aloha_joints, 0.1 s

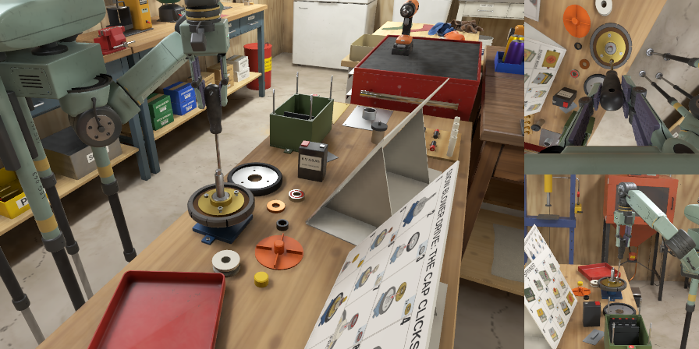R joints -48 119 54 100 53 115 10, 587 -82 296, 2 1 -100, -98 -17 -2, 31. Torso joints 610. Base. Camera 856 -794 570, -20 83 -53, 98 22 -2
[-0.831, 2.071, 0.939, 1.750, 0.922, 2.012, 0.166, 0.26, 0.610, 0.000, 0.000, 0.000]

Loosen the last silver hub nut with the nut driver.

[-0.817, 2.055, 0.906, 1.782, 0.932, 2.018, 0.605, 0.18, 0.610, 0.000, 0.000, 0.000]
